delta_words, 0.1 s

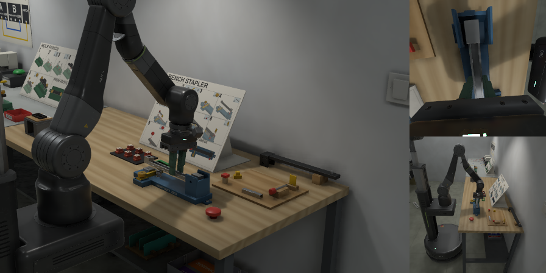R -78 606 1542, -8 99 -7, -72 -11 -68, 22. Base. Camera 668, 1 30 95, 100 -2 0

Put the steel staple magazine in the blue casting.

R right 1 up 1 away 1 tipaway 3 ccw 1 tipright 3 close 8
